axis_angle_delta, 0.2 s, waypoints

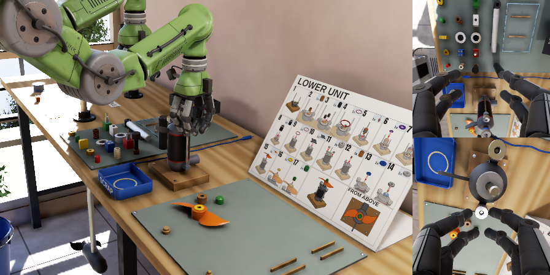R 574 -29 153, 0 -1 -100, 97 25 0, 25, tips 18 -21 146, 18 20 146, -18 12 144, -18 -11 144. L 549 240 224, 0 0 -100, 100 0 0, 65, tips 19 41 146, 18 -41 147, -18 -41 147, -18 41 147. Base. Camera 20 -906 555, 52 77 -38, 84 -55 4

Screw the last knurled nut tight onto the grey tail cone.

right position: 0.1 0.1 -0.1; rotation: -0.01 0.00 1.00 3.5; gripper: 2.8; thumb: 0.1 -0.1 0.1; index: 0.0 0.3 0.0; middle: 0.0 0.7 0.2; ring: 0.0 -0.9 0.2
left position: 0.0 0.0 0.0; gripper: 6.5; thumb: 0.0 0.0 0.0; index: 0.0 0.0 0.0; middle: 0.0 -0.1 0.0; ring: 0.0 0.0 0.0
base: 0.0 0.0 0.0
